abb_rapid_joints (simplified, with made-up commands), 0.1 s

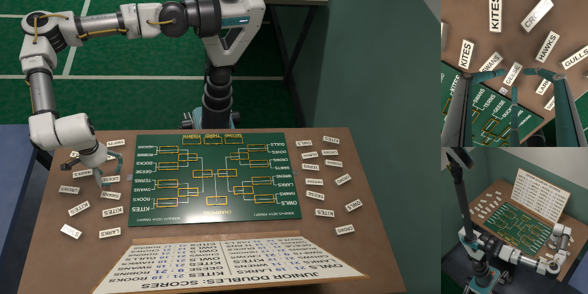R joints 38 92 -37 99 -90 84 12, 435 -512 836, 0 0 -100, -100 8 0, 48, tips 0 -30 200, 26 15 200, -27 15 200. Torso joints 271. Base. Camera 887 -286 1743, -47 18 -87, 23 97 8
MoveAbsJ [37.8,91.9,-37.0,98.6,-89.5,83.9,11.9], v10, fine, tool0;
g_MoveTo 47.9;
Set_thumb [0.0,-30.3,199.8];
Set_index [26.1,15.2,199.8];
Set_middle [-26.6,15.1,199.8];
Set_torso [270.7];
Set_base [0.0,0.0,0.0];

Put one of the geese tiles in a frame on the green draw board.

MoveAbsJ [36.5,91.8,-38.1,98.7,-89.9,81.6,12.0], v100, fine, tool0;
g_MoveTo 48.1;
Set_index [26.3,15.4,199.9];
Set_middle [-26.9,15.2,199.9];
Set_base [-0.1,0.0,0.0];
